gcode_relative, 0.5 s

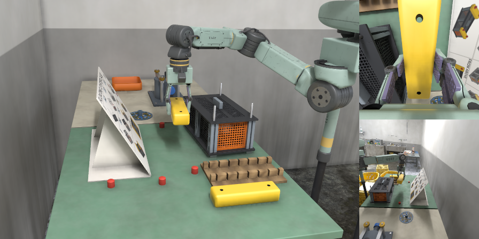R 724 -96 168, 0 0 -100, 100 -4 0, 53. Base. Camera 898 1010 549, -15 -92 -35, -99 15 2

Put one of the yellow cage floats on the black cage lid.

G91 G1 X-34.7 Y-55.6 Z30.0 A0.1 B-0.4 C-18.5 S43.8
